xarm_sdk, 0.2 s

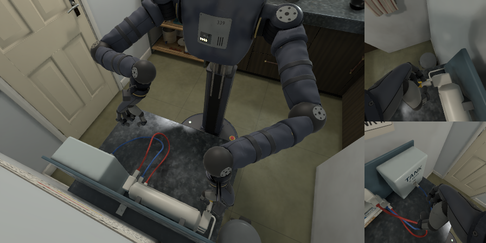R 527 -136 256, 26 33 -91, 28 -93 -25, 20, tips 17 22 106, 17 71 108, 6 44 74, -10 40 66, -22 40 59. L 648 211 195, 34 -41 -85, 20 -85 49, 1, tips 15 -35 106, 18 -58 108, 6 -45 63, -10 -44 56, -22 -42 51. Base. Camera 783 213 855, -49 -27 -83, -44 90 -4
right.set_servo_cartesian([526.6, -136.0, 255.7, -164.3, -19.5, 11.2])
right.set_gripper_position(177)
right.move_thumb(16.9, 22.5, 106.4)
right.move_index(16.7, 71.2, 107.6)
right.move_middle(6.0, 43.7, 74.2)
right.move_ring(-9.8, 40.3, 65.8)
right.move_little(-21.8, 39.5, 59.2)
left.set_servo_cartesian([648.1, 211.5, 195.2, 150.0, -11.9, 20.3])
left.set_gripper_position(7)
left.move_thumb(15.4, -35.5, 105.6)
left.move_index(18.3, -57.7, 107.9)
left.move_middle(6.5, -44.7, 62.8)
left.move_ring(-9.8, -43.5, 55.8)
left.move_little(-22.4, -42.4, 50.6)
base.move(0.0, 0.0, 0.0)

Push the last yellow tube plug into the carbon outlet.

right.set_servo_cartesian([529.5, -135.3, 254.3, -164.3, -19.4, 11.2])
right.move_thumb(16.7, 21.7, 106.9)
right.move_index(16.8, 72.0, 107.7)
right.move_middle(6.0, 43.8, 74.2)
right.move_ring(-9.9, 39.9, 65.5)
right.move_little(-21.4, 39.6, 58.5)
left.set_servo_cartesian([660.8, 212.6, 194.9, 150.5, -10.4, 23.7])
left.set_gripper_position(0)
left.move_thumb(21.7, -60.7, 86.5)
left.move_index(25.2, -30.3, 85.4)
left.move_middle(6.5, -44.7, 62.9)
left.move_ring(-9.9, -43.7, 55.2)
left.move_little(-22.1, -42.4, 50.7)
base.move(-0.1, 0.0, 0.0)
